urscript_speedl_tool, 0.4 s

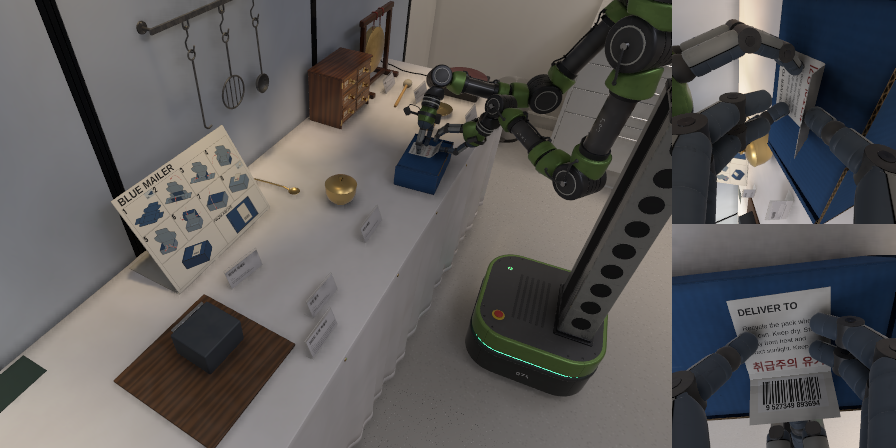R 309 911 1416, -4 100 2, 41 0 91, 39, tips 0 -29 145, 12 28 146, -12 27 146. L 367 884 1395, -83 47 30, 44 88 -15, 26, tips 0 25 147, 12 -18 147, -12 -18 147. Base. Camera 1006, 1 67 74, 100 -1 0

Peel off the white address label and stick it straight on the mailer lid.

speedl(in_tool([0.000, 0.000, 0.000, 0.00, 0.00, 0.00]), a=5) # right
rq_move(169) # right
set_thumb([0.000, -0.002, 0.002]) # right
set_index([0.000, 0.000, 0.000]) # right
set_middle([0.000, 0.001, 0.002]) # right
speedl(in_tool([-0.001, 0.000, -0.009, 0.00, 0.00, 0.00]), a=5) # left
rq_move(235) # left
set_thumb([0.000, -0.010, -0.003]) # left
set_index([0.000, 0.000, 0.000]) # left
set_middle([0.000, 0.000, 0.000]) # left
set_base([0.000, 0.000, 0.000])
